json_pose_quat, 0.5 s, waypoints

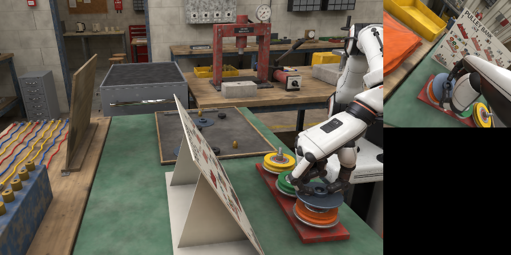R 487 550 89, 0 -1 -100, 100 -3 0, 15, tips 24 41 154, 24 92 155, 9 64 89, -14 61 80, -31 59 72. Base. Camera 854 1090 501, -12 -92 -37, -99 14 -3
{"arm": {"position": [0.487, 0.550, 0.089], "rotation": [0.002, 0.718, 0.696, -0.002], "gripper": 0.015, "thumb": [0.024, 0.041, 0.154], "index": [0.024, 0.092, 0.155], "middle": [0.009, 0.064, 0.089], "ring": [-0.014, 0.061, 0.080], "little": [-0.031, 0.059, 0.072]}, "base": [0.000, 0.000, 0.000]}

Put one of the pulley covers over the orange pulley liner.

{"arm": {"position": [0.487, 0.550, 0.081], "rotation": [0.003, 0.721, 0.693, -0.003], "gripper": 0.000, "thumb": [0.025, 0.051, 0.151], "index": [0.026, 0.083, 0.152], "middle": [0.009, 0.063, 0.090], "little": [-0.030, 0.059, 0.072]}}
